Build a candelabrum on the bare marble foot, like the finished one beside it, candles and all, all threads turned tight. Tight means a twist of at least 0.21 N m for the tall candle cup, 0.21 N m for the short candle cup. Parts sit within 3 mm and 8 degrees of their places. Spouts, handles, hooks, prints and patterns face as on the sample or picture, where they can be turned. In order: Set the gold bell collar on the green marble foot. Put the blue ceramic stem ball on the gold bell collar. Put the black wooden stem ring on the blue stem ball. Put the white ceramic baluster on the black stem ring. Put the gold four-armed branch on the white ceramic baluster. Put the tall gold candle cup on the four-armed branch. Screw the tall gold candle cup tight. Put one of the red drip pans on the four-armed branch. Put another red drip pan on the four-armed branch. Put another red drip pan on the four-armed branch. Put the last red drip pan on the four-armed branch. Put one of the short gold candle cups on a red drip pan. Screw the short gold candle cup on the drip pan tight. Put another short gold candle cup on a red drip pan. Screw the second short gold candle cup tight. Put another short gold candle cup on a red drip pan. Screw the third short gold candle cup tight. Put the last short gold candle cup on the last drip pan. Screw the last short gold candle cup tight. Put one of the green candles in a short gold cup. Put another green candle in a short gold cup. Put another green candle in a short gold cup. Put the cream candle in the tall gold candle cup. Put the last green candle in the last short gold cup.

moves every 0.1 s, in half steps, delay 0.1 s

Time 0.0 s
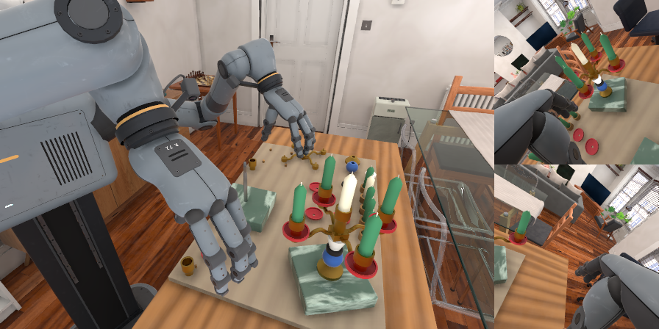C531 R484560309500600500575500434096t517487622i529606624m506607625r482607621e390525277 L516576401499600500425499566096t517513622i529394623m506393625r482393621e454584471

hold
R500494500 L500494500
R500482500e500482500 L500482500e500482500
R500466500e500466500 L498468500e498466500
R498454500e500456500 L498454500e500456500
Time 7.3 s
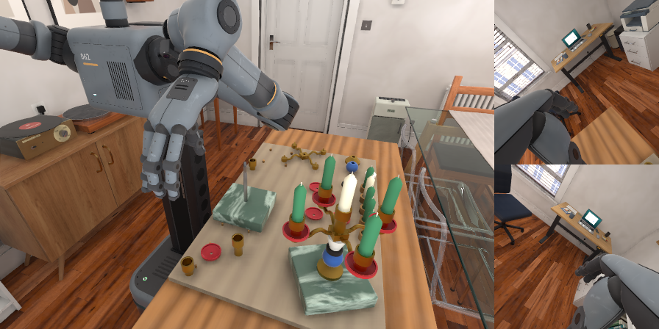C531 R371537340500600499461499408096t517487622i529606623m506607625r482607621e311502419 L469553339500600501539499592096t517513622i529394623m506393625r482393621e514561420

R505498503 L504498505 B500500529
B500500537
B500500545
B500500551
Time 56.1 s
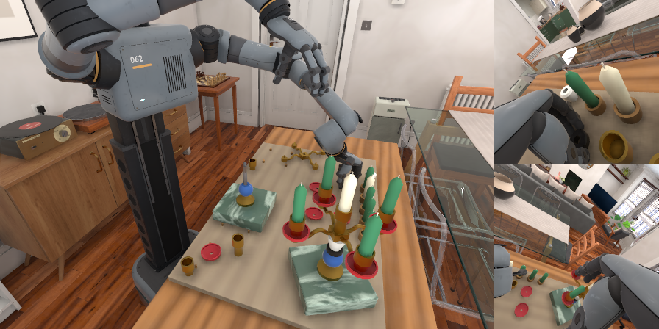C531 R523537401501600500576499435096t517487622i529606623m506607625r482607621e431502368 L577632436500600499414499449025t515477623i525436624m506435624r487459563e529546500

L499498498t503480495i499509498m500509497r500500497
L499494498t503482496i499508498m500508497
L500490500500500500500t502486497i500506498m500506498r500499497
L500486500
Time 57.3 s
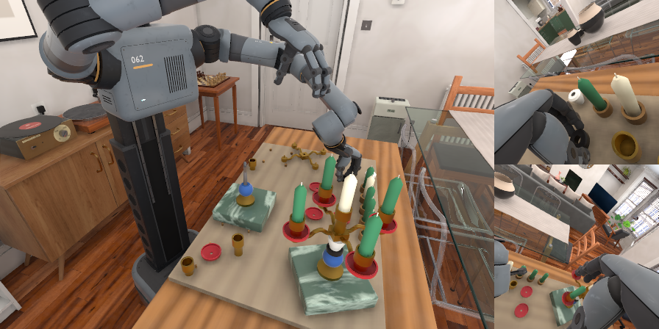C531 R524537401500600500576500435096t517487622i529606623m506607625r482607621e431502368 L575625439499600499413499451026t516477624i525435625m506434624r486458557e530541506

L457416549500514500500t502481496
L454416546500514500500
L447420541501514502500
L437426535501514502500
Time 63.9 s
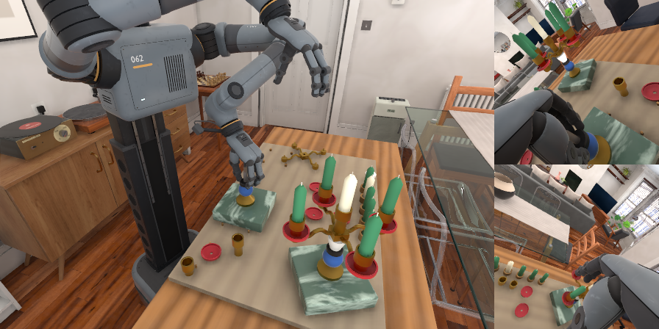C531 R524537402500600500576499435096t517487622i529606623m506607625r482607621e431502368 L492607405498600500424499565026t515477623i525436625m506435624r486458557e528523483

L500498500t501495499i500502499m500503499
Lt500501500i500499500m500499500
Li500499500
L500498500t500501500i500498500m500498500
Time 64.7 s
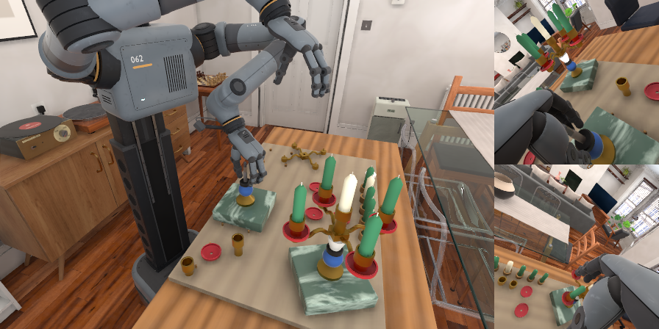C531 R524537401500600500576500435096t517487622i529606623m506607625r482607621e431502368 L494605407498600500424499565037t515482624i526429625m506428625r487458558e528522486

L563484562499494498500t502513500i502484500m500485500r500501506
L575490567500490500500t501508500r500501505
L580496569500490500500t501503500
L583500566500490500500m500498500r500500502
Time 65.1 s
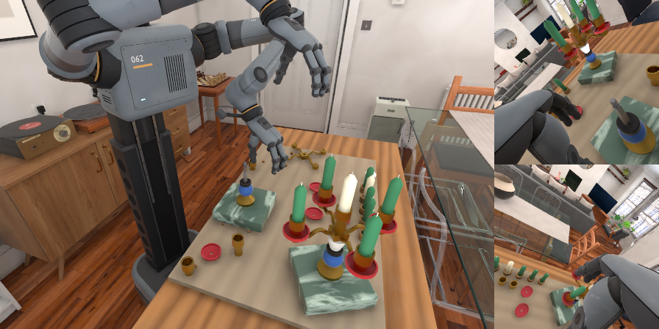C531 R524537402500600500576500435096t517487622i529606623m506607625r482607621e431502368 L509602421499600499421500561067t517496624i527412625m506412625r487460565e530517505

L585500565500488500500
L587500561500488500500r500500501
L590500557502488499500
L593500551502488499500
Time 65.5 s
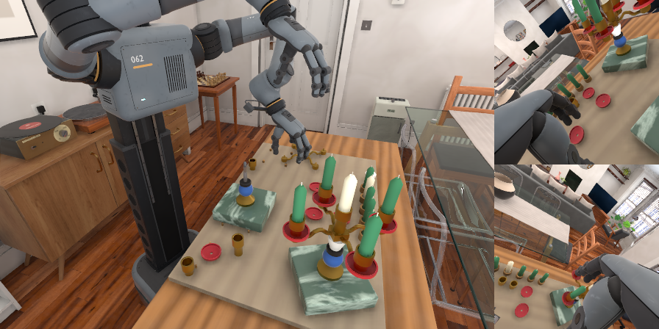C531 R524537402500600500576500435096t517487622i529606623m506607625r482607621e431502368 L527602435499600499416500554068t517495624i527411625m506411625r487460566e526514525

L597500545500490500500
L600502537500490500500
L602502529500488500500
L603506522499488498500e502500495
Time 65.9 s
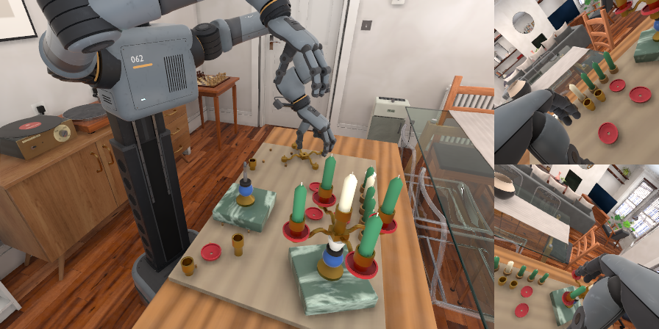C531 R524537402501600500576499435096t517487622i529606623m506607625r482607621e431502368 L549602444499600500412499547068t517495624i527411625m506411625r487460567e521513535

L604512514499488498500
L604516505500488500500
L604522501502488499500
L604524496501490497500
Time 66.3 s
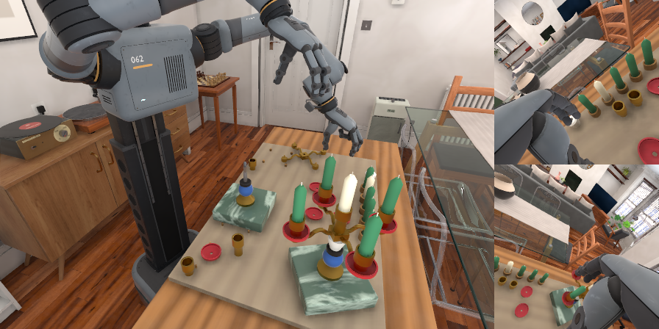C531 R524537402501600500576499435096t517487622i529606623m506607625r482607621e431503368 L572605447499600500408499539068t517495624i527411625m506411625r487460567e523514532

L602526493499490498500
L597528493499488498500
L585532495499490498500
L556536496499494498500
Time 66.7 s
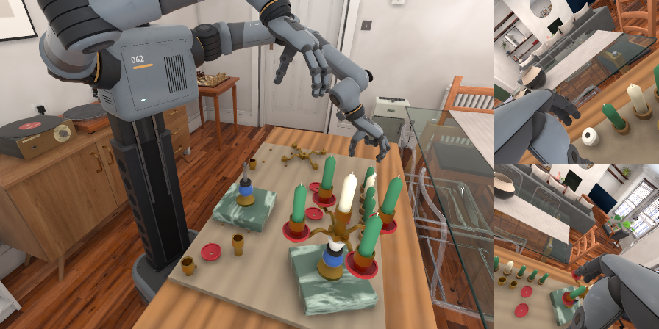C531 R524537402501600500576499435096t517487622i529606623m506607625r482607621e431503368 L594612446499600500405499532068t517495624i527411625m506411625r487460567e528521522

L529536496
L510522497
hold
hold
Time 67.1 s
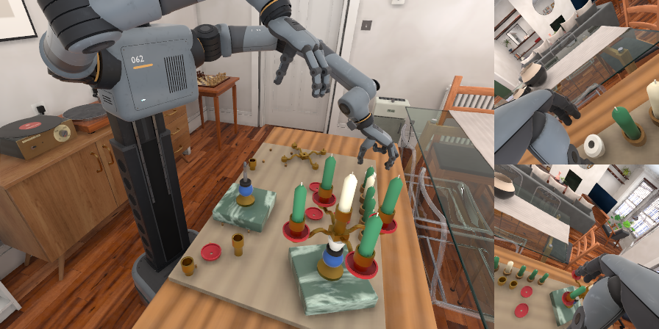C531 R524537401500600500576500435096t517487622i529606623m506607625r482607621e431503368 L600618445500600500405500530068t517495624i527411625m506411625r487460567e530527515

hold
hold
R490508471500510500500 L501520497t500495500i500505500m500506500
R479516441500520500500 L500540496t500489500i499510500m500511500
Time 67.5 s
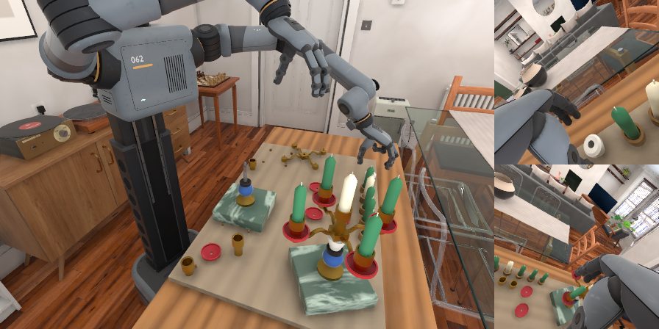C531 R524537401501600500575499434096t517487622i529606623m506607625r482607621e431503368 L600618445500600499405500530068t517495624i527411625m506411625r487460567e530527515

R470524419500528500500 L499546494t500488500i499511500m500512500
R465528405500534500500 L499538494t500489500i499511500m500512500
R462530398500536500500 L499526498t500490500i499512500m500512500
R463528400501536502500 L500514500t500491500i499512500m500511500
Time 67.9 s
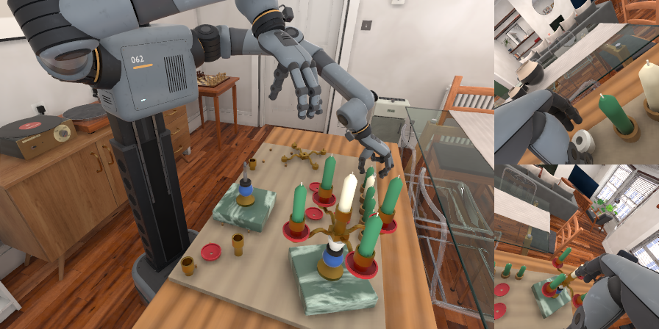C531 R517543382501600500558499419096t517487622i529606623m506607625r482607621e424504363 L600627444500600500405500530041t517483624i526424625m506425625r487460567e530532512

R463528402501536502500 L501504502t500491500i499506500m500505500
R465528401498536501500 Lt500499499i500502499m500501499
R465530401498536501500 Lt501486496i500507498m500507497r500500498
R466526407500534500500 Lt503473491i499514495m500514494r500500497
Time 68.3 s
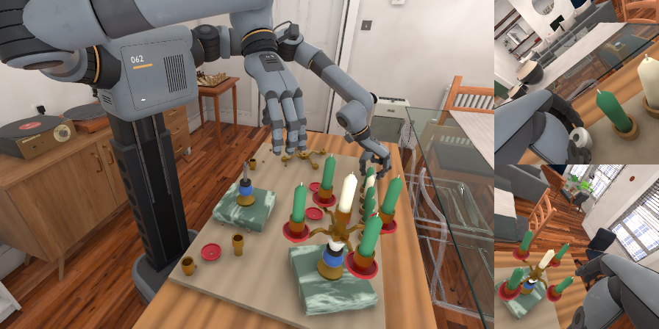C531 R509549360500600500534500406096t517487622i529606623m506607625r482607621e416507357 L600628444500600500405500530030t517478624i525432625m506431625r487460567e530533511

R473522424500528500500 Lt503467488i499516495m500517493
R481514449498518501500 Lt502475492i499513496m500514495r500500497
R490506476498510501500 Lt502478494i499511497m500512496r500500497
Lt502479494i499510497
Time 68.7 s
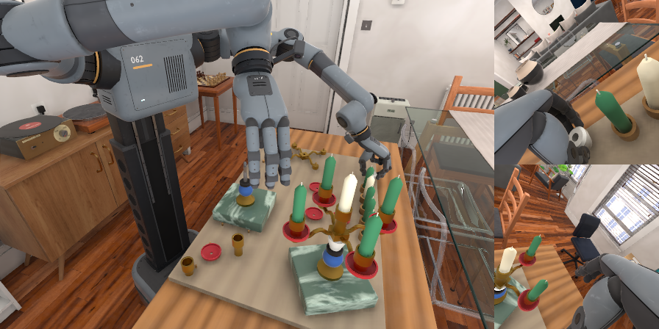C531 R504553346500600500516500401096t517487622i529606623m506607625r482607621e412509355 L600628444500600500405500530026t517476623i525433624m506432624r487460563e530533511

Lt502481495m500511496r500500497
Lt502483495i499508498m500510496
L500498500t502485496i499507498m500509497r500500497
L499486498t502486496
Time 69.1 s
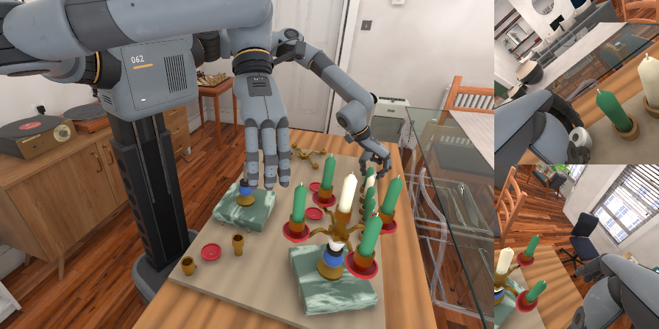C531 R504553346500600500515500401096t517487622i529606623m506607625r482607621e412509355 L600628444500600500405500530027t517476623i525433624m506432624r487460560e530533511

L497472499t502484496r500499498
L489458497t501482495i499508497m500510496
L476448492t501480495i499509498m500511496e496460518
L453436483500502500500t502479494i499510497r500499499e494452523
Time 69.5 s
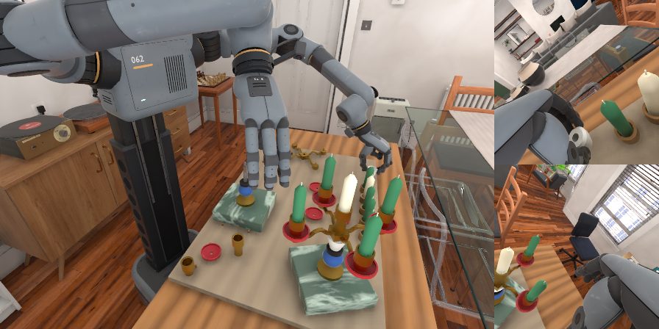C531 R504553346500600500516500401096t517487622i529606623m506607625r482607621e412509355 L599621443500600499405500530027t517476623i525433624m506432624r487459558e530530513

L435430479500504500500t502475493i499513497m500514495e491448527
L429428476500504500500t503472491i499515496m500516494r500499499
L429428476t503469489i499516495m500518493r500499499
L429428476501504502500t504466488i499517495m500518493
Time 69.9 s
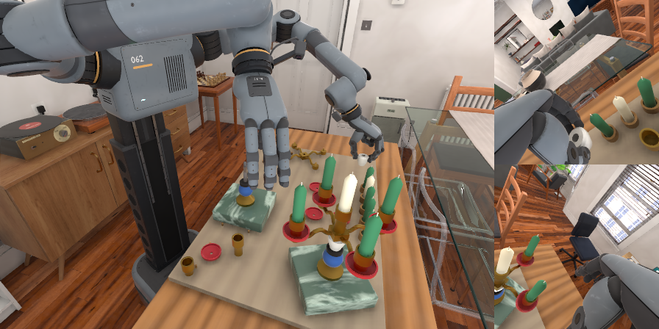C531 R504553346500600500516500401096t517487622i529606623m506607625r482607621e412509355 L585606439501600499405501532026t517476623i525434624m506433624r487458557e528519519

R500500500 L429428476t504468489i499515495m500517493
L426428475501504502500t503471491i499514496m500515494
L426430473t503474492i499512496m500513495
L421436473500504500500t503478494i499510497m500512496
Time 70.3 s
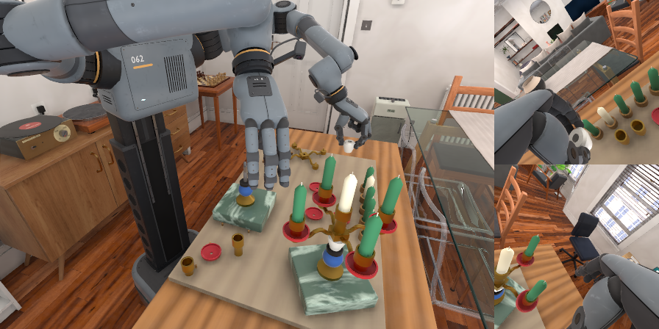C531 R504553346500600500516500401096t517487622i529606623m506607625r482607621e412509355 L570591433500600499406501534026t516476623i525434624m506433624r486457556e526512523

L416444471500504500500t502481495i499509498m500510497
L412456469501504502500t502482496i499508498
L409468468501504502500t502484496i499507498
L406478465501504502500t502485497m500509497e503482471
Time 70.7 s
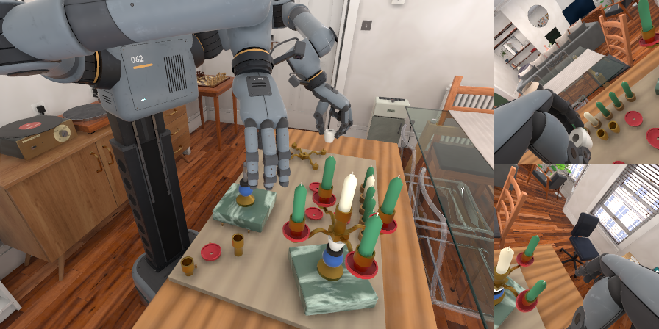C531 R504553346500600500516500401096t517487622i529606623m506607625r482607621e412509355 L551579427501600499407501537027t517477623i525434625m506433625r486457556e524507523

L403488464501504502500e505482461
L401496465t501487497i500506498m500508497
L401500465500504500500t501483496i499507498m500509497
L403500464t502480495i499508498m500510496
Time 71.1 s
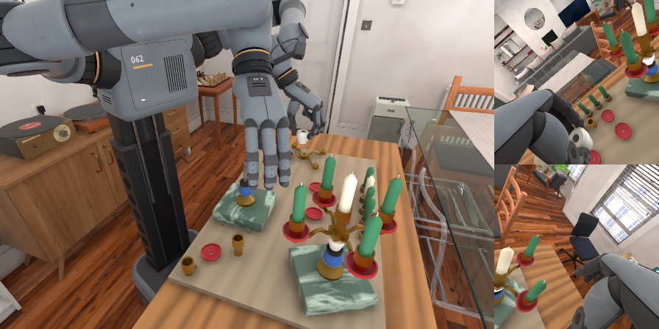C531 R504553346500600500516500401096t517487622i529606623m506607625r482607621e412509355 L530577419500600499408501539027t517477623i525434624m506433625r486457556e525504515

L403500464501504502500t502476493i499511497m500513495
L401500465501504502500t502475493
L402500467500504500500
L404500466500504500500t502476493e489490416
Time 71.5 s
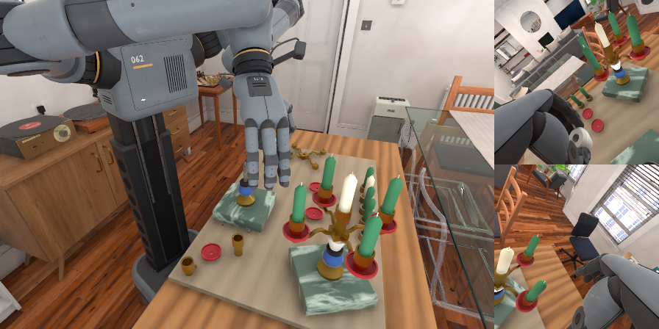C531 R504553346500600500516500401096t517487622i529606623m506607625r482607621e412509355 L509577412500600499409500542027t517477623i525434624m506433625r486457556e526503500

L410502469e482492417
L437512478500502500500t502478494i499510497m500512495
L465520489
L487514496t502482496i499508498m500510496
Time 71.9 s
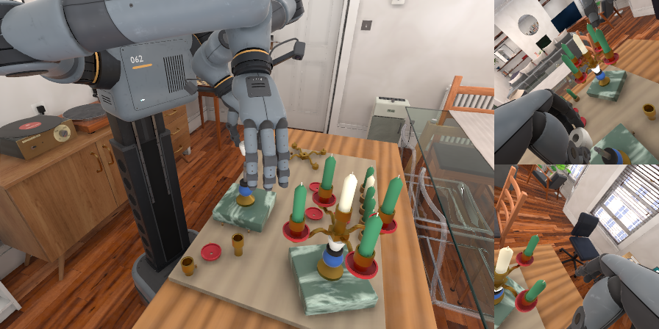C531 R504553345500600500516500401096t517487622i529606623m506607625r482607621e412509355 L492579406501600500410501544027t517477623i525434624m506433625r486457556e523502484

Lt502486497i500506499m500508497
hold
Lt501486497
L500502500
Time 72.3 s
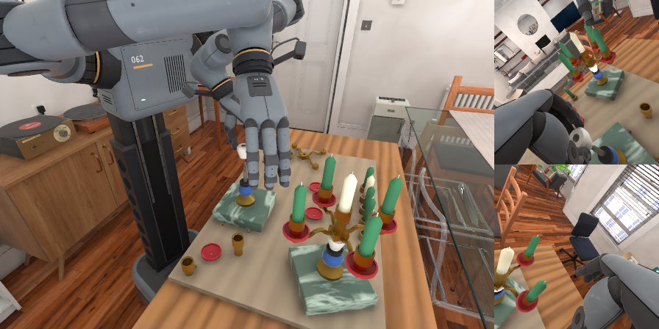C531 R504553346500600500516500401096t517487622i529606623m506607625r482607621e412509355 L492580405500600499410501544027t517477623i525434625m506433625r486457556e523503481

L501510502
L504518503
L503514501
hold
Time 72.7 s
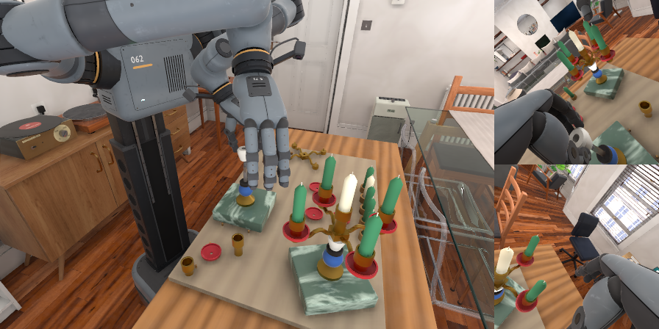C531 R504553346500600500516500401096t517487622i529606623m506607625r482607621e412509355 L492583406500600499410500544027t517477623i525434625m506433625r486457556e523504481

hold
hold
L500500500
L502504499
L502508499
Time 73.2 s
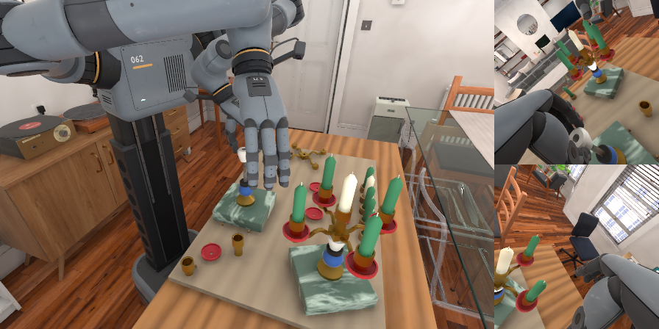C531 R504553346500600500516500401096t517487622i529606623m506607625r482607621e412509355 L492583405500600499410501544027t517477623i525434625m506433625r486457556e523504481

L500508500
L498510501
L498510501
L500510500
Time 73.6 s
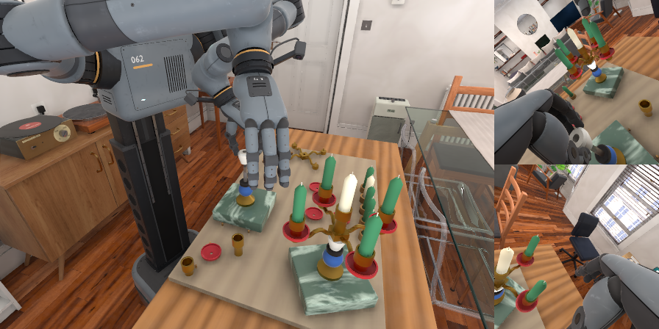C531 R504553346500600500516500401096t517487622i529606623m506607625r482607621e412509355 L492585405500600499410501544027t517477623i525434625m506433625r486457556e523505480

L500512500
L500512500
L500510500
L500510500
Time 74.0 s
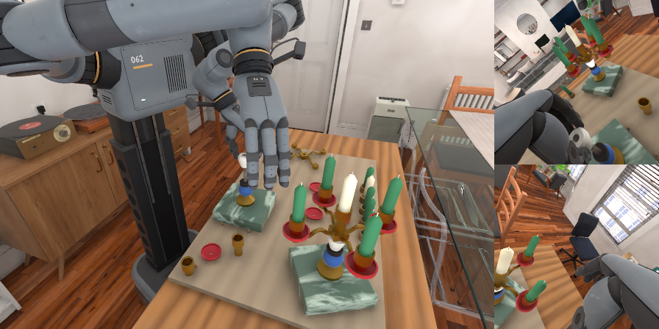C531 R504553346500600500516500401096t517487622i529606623m506607625r482607621e412509355 L492588405500600499410500544027t517477623i525434625m506433625r486457556e524506479

L498510501
L498510501
L500512500
L500512500
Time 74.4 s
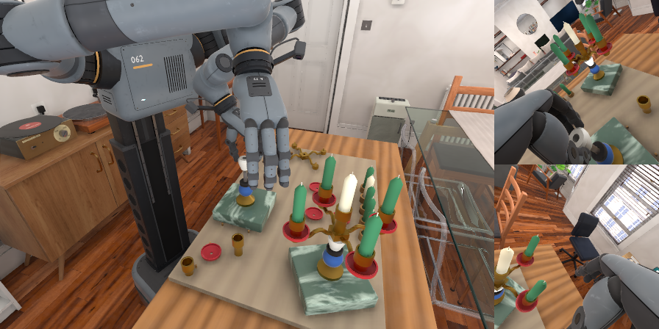C531 R504553346500600500516500401096t517487622i529606623m506607625r482607621e412509355 L492590405500600499410501544027t517477623i525434625m506433625r486457556e524508479

L500510500
L500510500
L498508501
hold
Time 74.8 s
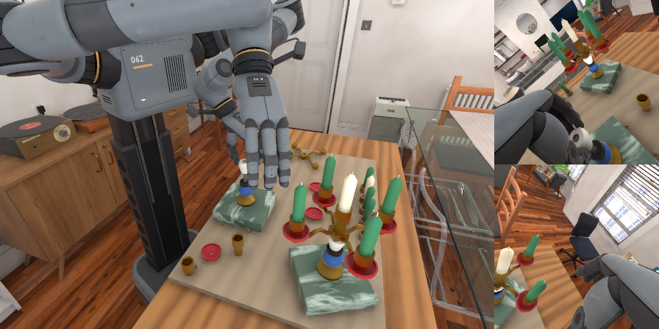C531 R504553346500600500516500401096t517487622i529606623m506607625r482607621e412509355 L492592405500600499410501544027t517477623i525434625m506433625r486457556e524509478

hold
L500512500
L500524500
L500528500
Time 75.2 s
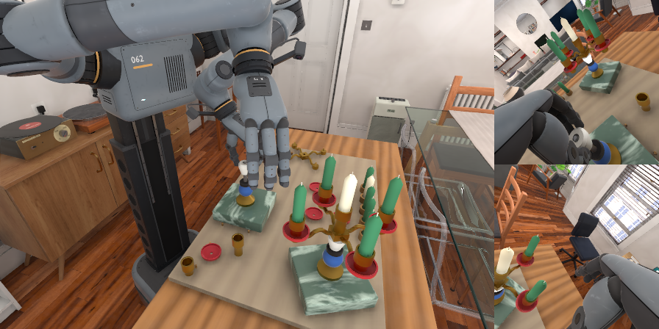C531 R504553346500600500516500401096t517487622i529606623m506607625r482607621e412509355 L492594405500600499410501544027t517477623i525434625m506433625r486457556e524510477

L500524500
L500518500
L500514500
hold
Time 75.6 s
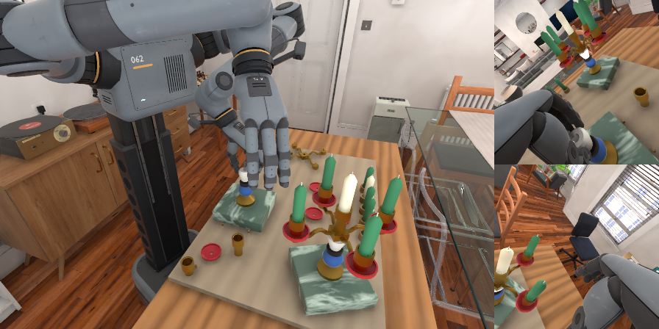C531 R504553346500600500516500401096t517487622i529606623m506607625r482607621e412509355 L492599405500600499410501544027t517477623i525434625m506433625r486457556e524513476

hold
L500500500t500488498i500505499m500507498
L500498500t500496499i500502499m500502499
Lt500501500i500499500m500499500
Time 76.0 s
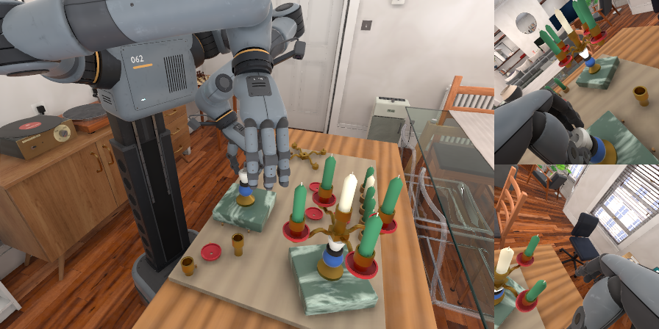C531 R504553346500600500516500401096t517487622i529606623m506607625r482607621e412509355 L492600405500600499410501544028t517478624i525434625m506433625r486457556e524513476

Lt500501500i500498500m500499500
L500498500t500501500i500498500m500498500
L501496502t500502500i500497500m500498500
L510486520t500505500i501493500m500493500r500501502
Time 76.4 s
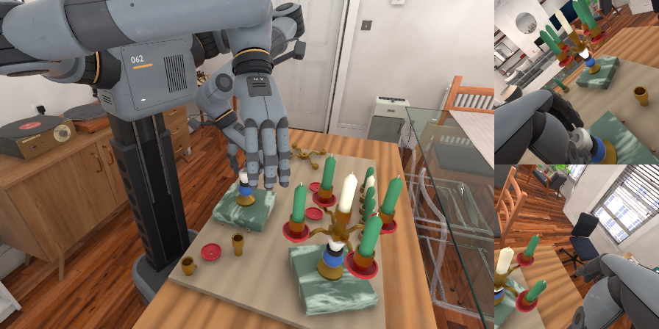C531 R504553346500600500516500401096t517487622i529606623m506607625r482607621e412509355 L492600405500600499410501544032t516480624i525432625m506431625r486457556e524513476

L521476541500498500500t500510500i501488500m500489500r500501505
L536482562500482500500t500514500i502484500m500485500r500503506
L548498577500462500500t500515500i502484500m500484500r500502506
L556514584500444500500t500509500r500501505
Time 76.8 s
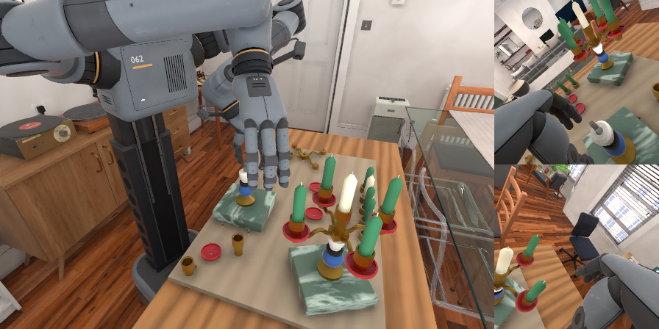C531 R504553346500600500516500401096t517487622i529606623m506607625r482607621e412509355 L498596416500600499406501535057t516491624i527417625m506418625r487460561e526510484

L556520579500440500500r500500504
L535514547502460499500
L513506516r500500502
hold
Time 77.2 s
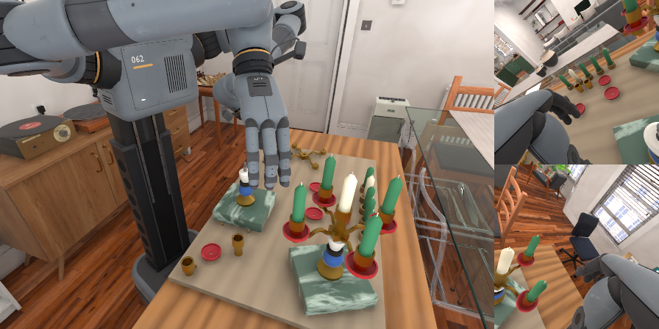C531 R504553346500600500516500401096t517487622i529606623m506607625r482607621e412509355 L507599429501600499400501502071t516497624i528410625m506409625r487460566e528512494

L497500499
hold
hold
Lt500501500i500499500m500501500
Lt500504500i500495500m500513497
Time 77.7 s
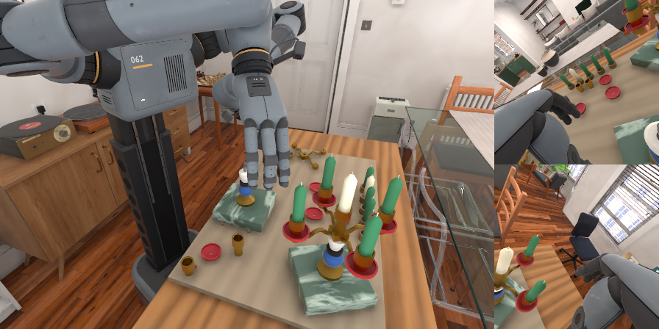C531 R504553346500600500516500401096t517487622i529606623m506607625r482607621e412509355 L507599429501600500400501502072t516497624i528410625m506409625r487460567e528512493

Lt501509500i501490500m500534482
Lt501513499i501488500m500541464
Lt501512498i501490499m500532455
Lt500507498
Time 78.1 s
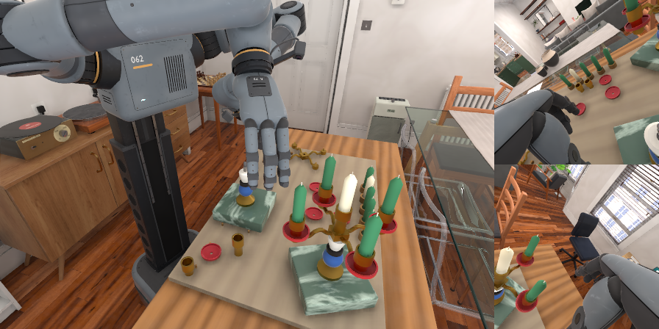C531 R504553346500600500516500401096t517487622i529606623m506607625r482607621e412509355 L507599429501600500400501502069t517506624i529399625m506441608r487460567e528512493

hold
hold
hold
L514506520498482501500t500495501i500504501
